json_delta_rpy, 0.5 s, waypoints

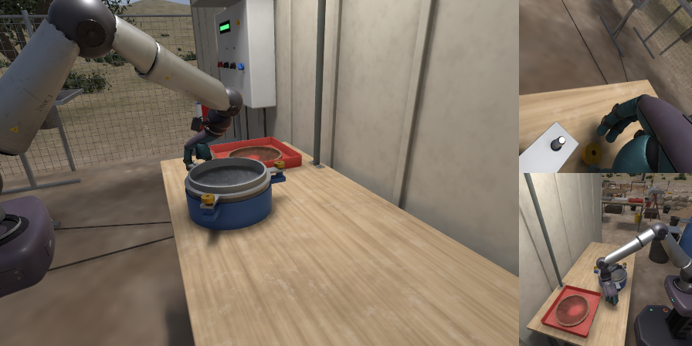R 540 108 836, 0 0 -100, -44 90 0, 35, tips 15 22 125, 24 72 125, 7 72 125, -10 40 66, -21 39 60. Base. Camera 243 -674 1162, 50 77 -39, 83 -56 -4

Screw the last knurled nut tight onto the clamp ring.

{"arm": {"position": {"x": -0.4, "y": -0.7, "z": -17.5}, "rotation": {"roll": 0.1, "pitch": -0.1, "yaw": 0.1}, "grip": 0.37, "thumb": {"thumb_x": -0.5, "thumb_y": 0.1, "thumb_z": 0.0}, "index": {"index_x": 0.0, "index_y": 0.2, "index_z": 0.0}, "middle": {"middle_x": 0.0, "middle_y": 0.1, "middle_z": 0.0}, "ring": {"ring_x": -0.1, "ring_y": -0.1, "ring_z": -0.8}, "little": {"little_x": 0.3, "little_y": 0.0, "little_z": 0.1}}, "base": {"forward": 0.0, "left": 0.1, "turn_left": 0.0}}
